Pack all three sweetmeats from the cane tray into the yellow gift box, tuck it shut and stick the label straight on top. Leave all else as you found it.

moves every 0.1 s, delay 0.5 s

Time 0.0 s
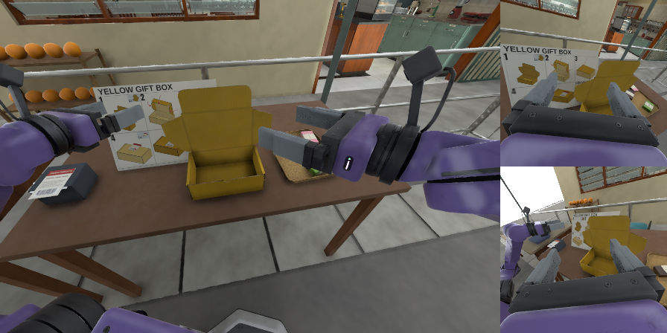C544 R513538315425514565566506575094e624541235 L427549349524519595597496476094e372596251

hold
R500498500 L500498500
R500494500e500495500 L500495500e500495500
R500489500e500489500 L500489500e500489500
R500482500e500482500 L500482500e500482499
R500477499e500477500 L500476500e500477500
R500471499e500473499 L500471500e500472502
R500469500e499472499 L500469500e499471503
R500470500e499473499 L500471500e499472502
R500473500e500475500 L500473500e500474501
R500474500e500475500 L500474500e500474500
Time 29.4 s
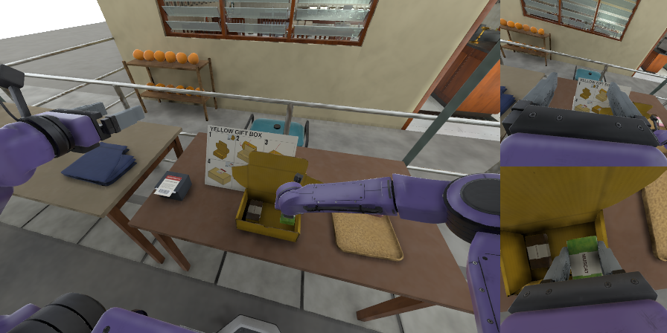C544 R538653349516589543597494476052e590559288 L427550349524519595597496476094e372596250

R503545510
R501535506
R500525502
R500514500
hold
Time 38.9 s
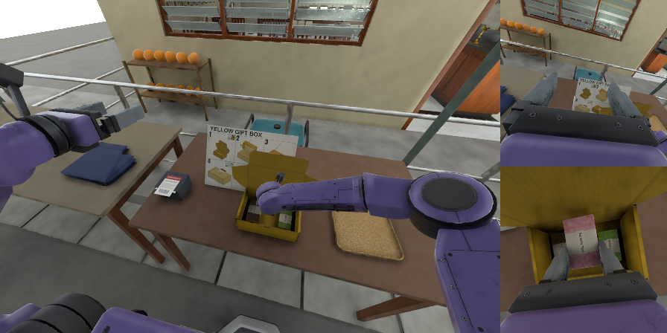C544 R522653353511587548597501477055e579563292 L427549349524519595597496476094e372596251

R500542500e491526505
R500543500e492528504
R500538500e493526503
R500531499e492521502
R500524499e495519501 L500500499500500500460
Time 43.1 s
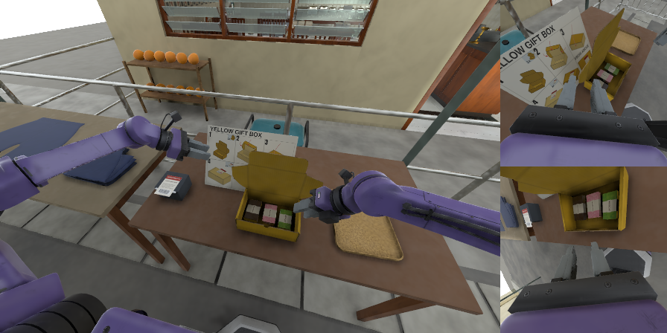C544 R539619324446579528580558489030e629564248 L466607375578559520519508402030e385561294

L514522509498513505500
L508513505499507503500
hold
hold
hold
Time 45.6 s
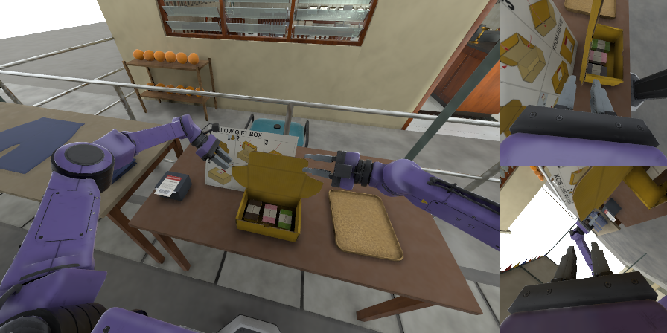C544 R545588356422518559470573439030e629570251 L479628384569571483476499403030e415566317

R579562525451550558500e492507515
R562573505450547557500e492510515
R544577487449544556500e492508514 Le500500500
R525573472448541555500e494507512
R505561461450536553500
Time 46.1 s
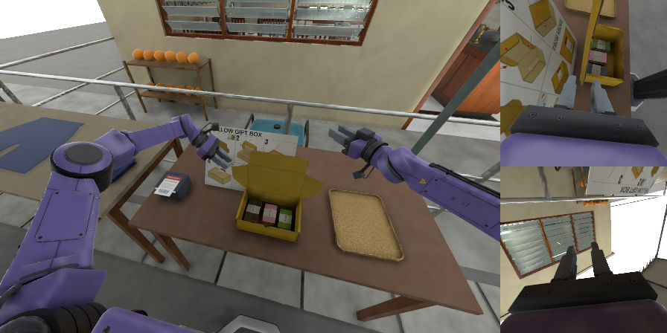C544 R580590386471519594405483474030e626571257 L479628384569571483476499403030e415566317

R488546456452530550500
R474530456455524548500
R467514459459519545500
R464501464464514541500
R466491470470511536500
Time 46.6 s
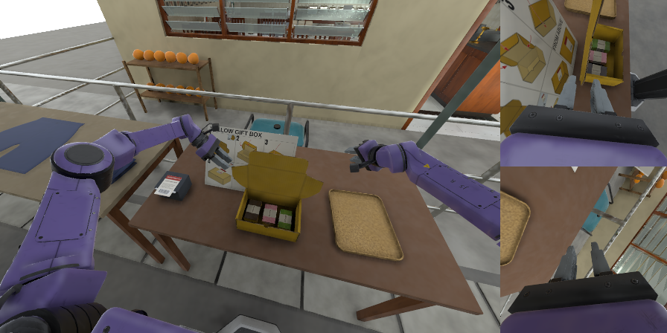C544 R598621382489572569459434563030e623575262 L479629384569571483476499403030e415566317

R471486476475507530500e495501507
R477483482481505524500e497499504
R483485487486503518500
R490490492491502512500
R495495496
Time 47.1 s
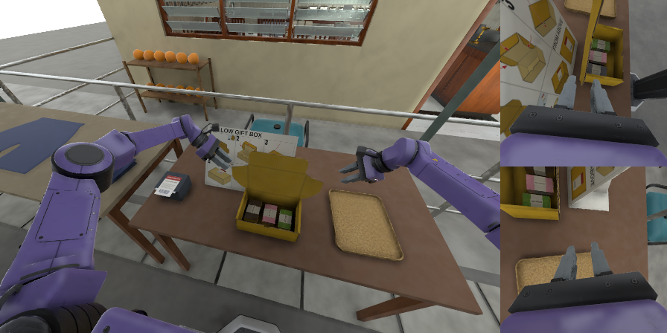C544 R586628365450582529515476596030e620578265 L479629384569571483476499403030e415567317

hold
hold
hold
hold
Le496508500
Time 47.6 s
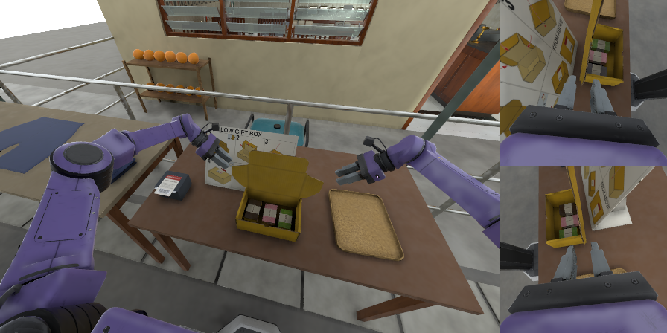C544 R579622359431571516524501597030e619577267 L479628384569571483476499403030e415566317

Le493514499
Le491519498
Le492522499
Re500499499 Le493521498
R500499500e499499500 Le495521498
Re500501500 Le496521497
Le497521497
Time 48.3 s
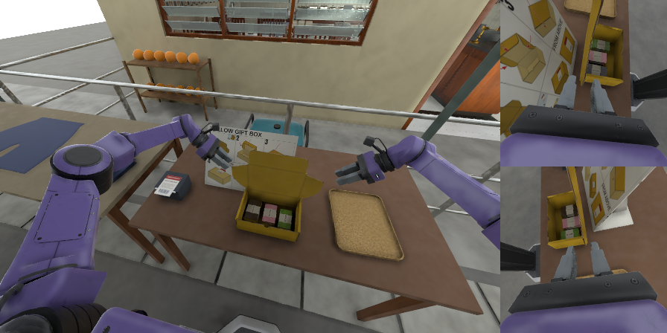C544 R579622359431571516524501597030e619577267 L479628384569571483476499403030e413570316

Le499519498
hold
hold
hold
hold
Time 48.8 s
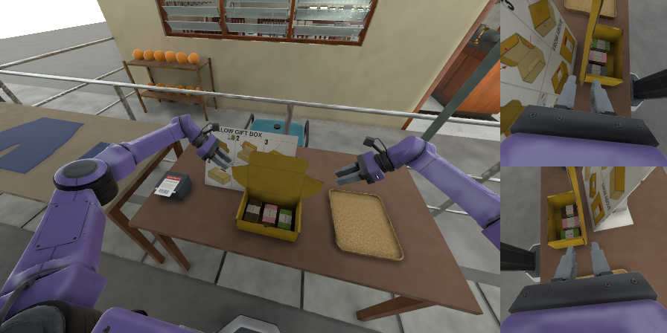C544 R579622359431571516524501597030e619578267 L479628384569571483476499403030e411580315

R494506501 L506505498
R487512503 L512512496
R478522505 L520521494
R472529506 L524526493
R469533507 L524525493
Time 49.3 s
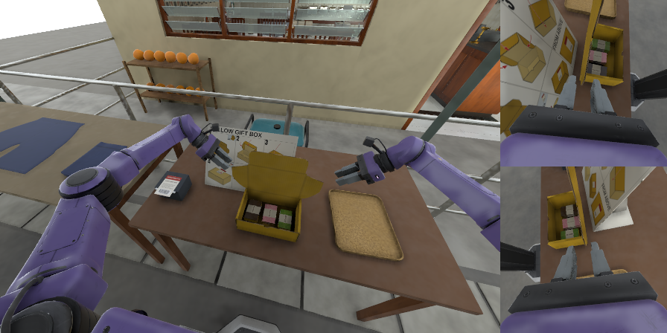C544 R579622359431571516524501597030e619578267 L479629384569571483476499403030e411583315

R470531506 L520520494
R474526505501500500500 L512512497
R480520504
R488512503
R494506501500500500470 L500500499500500500470
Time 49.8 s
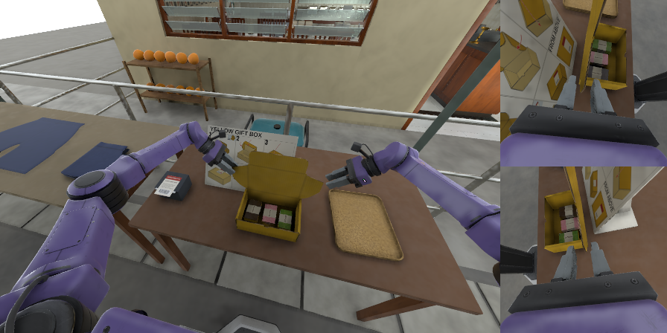C544 R570632361431571516523501597030e616582270 L487637381569571482476499403030e414586316

R498502500 L501500499
hold
R499500500
hold
hold
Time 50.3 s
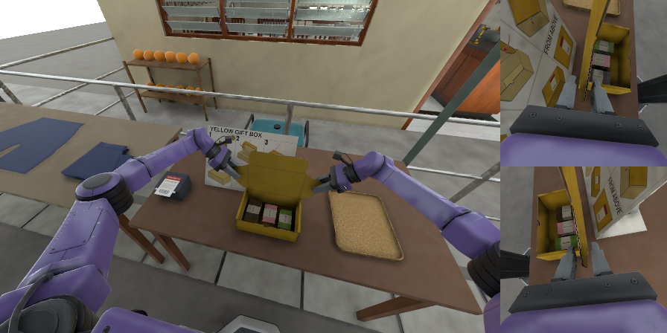C544 R562640363431571516523500597028e613586273 L490640381569571483476499403025e415588316

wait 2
R499500499500504500500 L501500498500496500500
R498500497500509500500 L501500497500491500500
R497501495500515499500 L501500495500485500500
R497501494500520499500 L500500493500480500500
R496501493500523500500 L501500492500477500500
R495501493500524500500 L501500491500476500500
R495501493500524500500 L502500492500476500500
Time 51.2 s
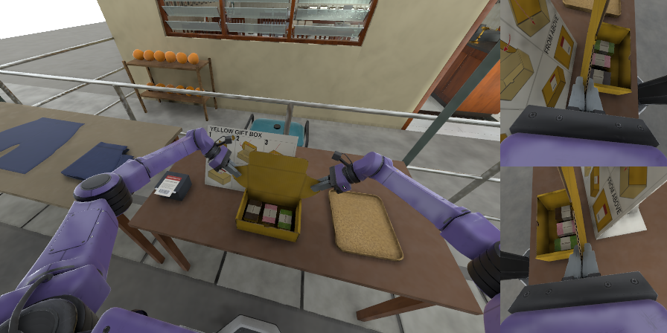C544 R562640363432571519527500596007e615586271 L490640380569571486481499402006e412588315

R495501494499524500500 L502500492500476500500
R494501494499524500500 L503500492500476500500
R494501495499525500500 L503500492500475501500
R494501495499525500500 L504501492499476500500
R493501495499524500500 L504501492499476500500e494498495
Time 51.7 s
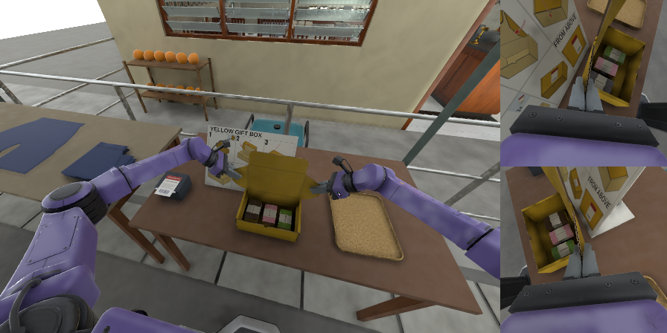C544 R560640361442571541557499582007e622584262 L490640378570571509513500401006e400588308

R493501496499524500500 L505501493500476500500
R493501496500524499500 L505501493500476500500
R493502497500524499500 L506501493500476500500
R493502497501524500500 L506501493501476500500
R492502497502524500500 L506502493502476499500
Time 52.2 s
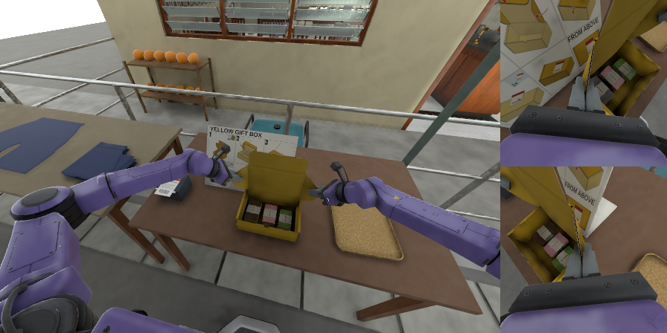C544 R558640358460570559583500556007e625579258 L491640374562571534548500412006e393585303

R492503496504524500500 L506502493504477499500
R492504495506523499500e487513517 L506503492506478498500
R492505494508523499500 L505504491508478497500
R492506493511522500500 L505505490509479495500
R492507493512520500500 L504506489511480495500
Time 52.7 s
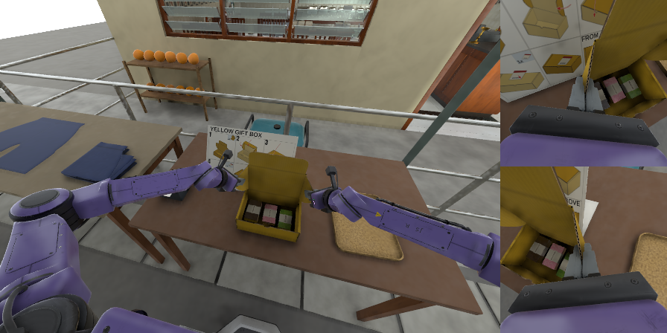C544 R555640356483569570597499524007e623581261 L493640371546569555576501435006e394587303

R492508492514518500500 L504508489513482494500
R493510491516517500500 L503509488515484493500
R494512489519513499500 L501511488517488492500
R495513488520509498500 L500512487519492493500
R496515488521504496500 L498514487521496494500e506525492
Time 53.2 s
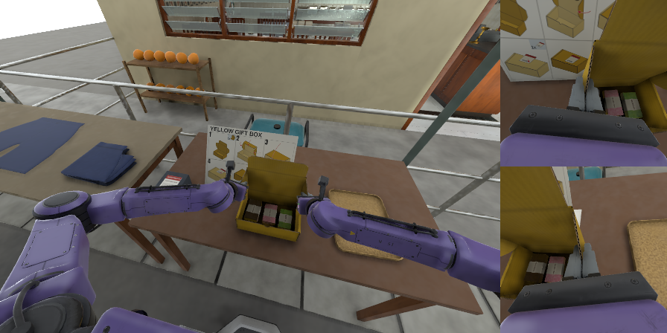C544 R551641353509558581600498491007e617586269 L494641367529559576593502463006e399593306

R497515488522500495500 L497515487522499495500e504525490
R499517488522498493500 L496516489523502496500
R499517489521497492500 L496516490522503497500
R500514491518497493500 L497514492518503498500
R500511493513498495500 L498511493513503499500
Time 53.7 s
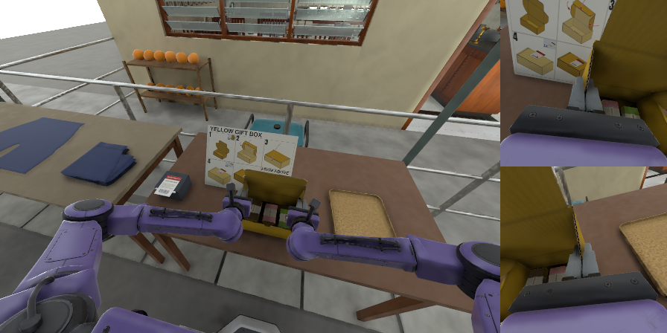C544 R549645349525533591596502473007e608593276 L495645362520533592598499480006e404603305

R500506496508499497500 L499506495508502499500
L499503497
R500501499
hold
hold
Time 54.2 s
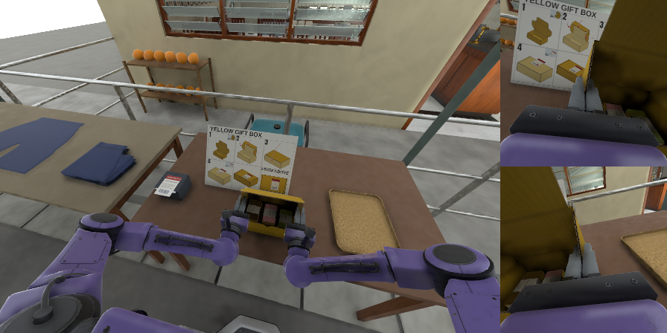C544 R548651345522503597597499478007e602600277 L493651358524503597597501476006e406611302

L500500499499500500510
L499500495499500500508
L495500480
L490499465
L484497456499502502500e478500483
L480493457498505505500
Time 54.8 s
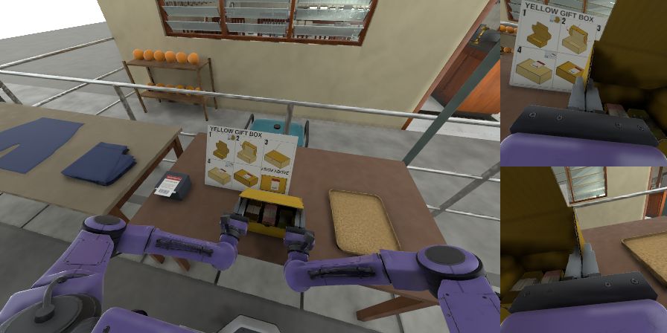C544 R548652345522499598598499478007e601602277 L493652358525500597597501475011e406612301

L476488466497509510500
L474483477496513513500
L477480492495515516500
L484480505494516517500
L494480521493516517500
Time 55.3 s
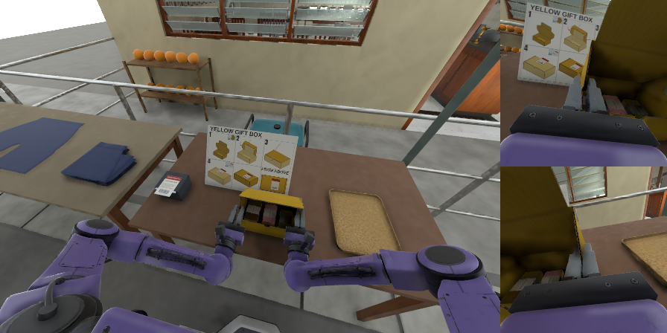C544 R548652345522499598598499478007e601602277 L489651344527502596596503473014e399611297

L502480534493516517500
L509479545493517516500
L513479552493517517500
L516479555493517517500
L518479555493517517500
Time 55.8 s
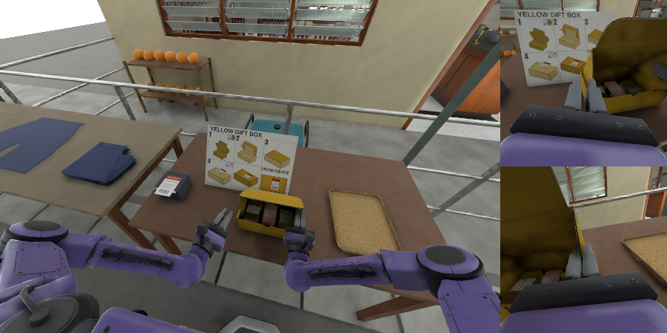C544 R548652345522499598598499478007e602602278 L481644342544518588585521453014e383593288

L520478549493517516500
L523478540493517516500
L526480527493516516500e537443534
L529482515493516517500e546431530
L532483501493515517500
